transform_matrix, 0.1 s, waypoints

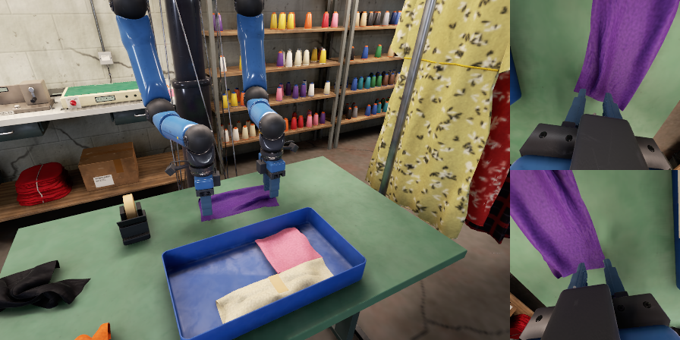R 542 -136 38, -1 0 -100, 98 -22 -1, 34. L 541 81 38, 0 0 -100, -100 2 0, 34. Base. Camera 1226 -285 548, -79 36 -49, 42 91 -1
right matrix: 0.219 0.976 -0.007 0.542 0.976 -0.219 0.001 -0.136 0.000 -0.007 -1.000 0.038; gripper: 0.034
left matrix: -0.020 -1.000 -0.005 0.541 -1.000 0.020 0.004 0.081 -0.003 0.005 -1.000 0.038; gripper: 0.034
base: 0.000 0.000 0.000

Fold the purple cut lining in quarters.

right matrix: 0.166 0.986 -0.007 0.542 0.986 -0.166 0.001 -0.135 0.000 -0.007 -1.000 0.033
left matrix: -0.073 -0.997 -0.005 0.538 -0.997 0.073 0.004 0.082 -0.003 0.005 -1.000 0.032
